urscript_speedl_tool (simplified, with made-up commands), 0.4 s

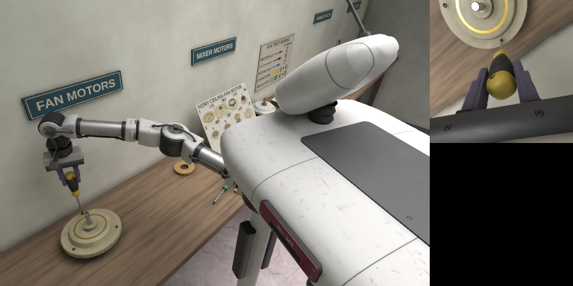R -462 692 737, 0 100 1, -91 1 -41, 33. Base. Camera 919, 3 57 82, 100 -5 0

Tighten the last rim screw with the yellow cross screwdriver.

speedl(in_tool([0.000, 0.000, 0.001, 0.03, 0.01, 2.06]), a=5)
rq_move(200)
set_base([0.000, 0.000, 0.000])
